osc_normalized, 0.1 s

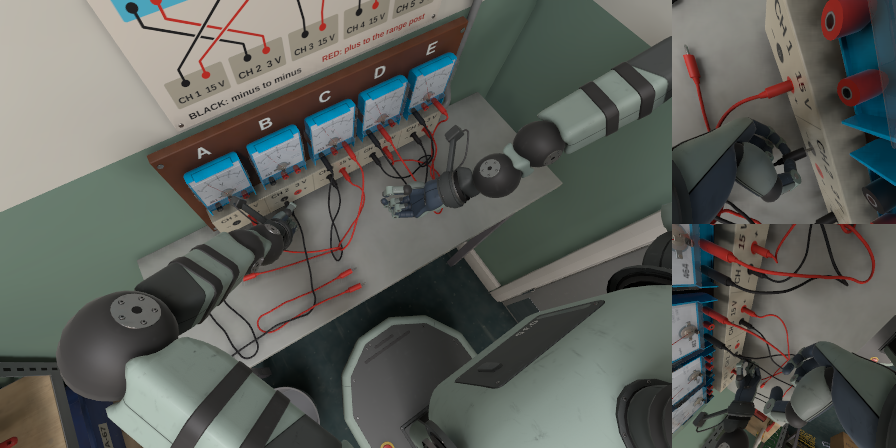R 422 -46 173, 51 86 -4, 2 -6 -100, 11, tips 14 23 90, 14 57 91, 5 36 62, -8 34 55. L 547 90 56, 51 -78 -36, 3 -40 92, 2, tips 14 -28 91, 16 -46 93, 6 -38 52, -9 -36 46. Base. Camera 222 179 762, 32 -20 -93, -55 -84 -1

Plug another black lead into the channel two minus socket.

[0.000, -0.003, 0.000, 0.000, 0.000, 0.000, 0.72, 0.000, 0.000, 0.000, 0.000, 0.000, 0.000, 0.000, 0.000, 0.000, 0.000, 0.000, 0.000, 0.000, -0.002, 0.000, 0.000, 0.000, 0.000, 1.00, -0.001, -0.007, -0.007, 0.005, 0.012, -0.006, 0.000, 0.000, 0.000, 0.000, 0.000, 0.000, 0.000, 0.000, 0.000]
